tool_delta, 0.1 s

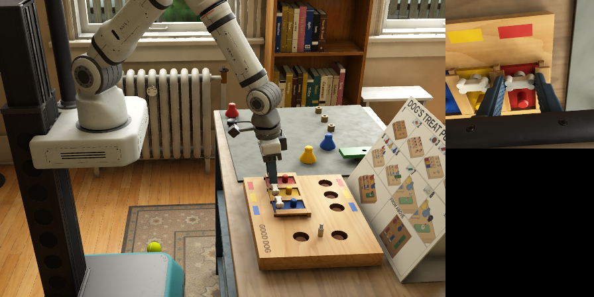R 133 683 1196, 13 99 2, -7 -1 100, 38. Base. Camera 751, 0 45 89, 100 0 0

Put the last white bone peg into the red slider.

R500500500500500500515 B500500500
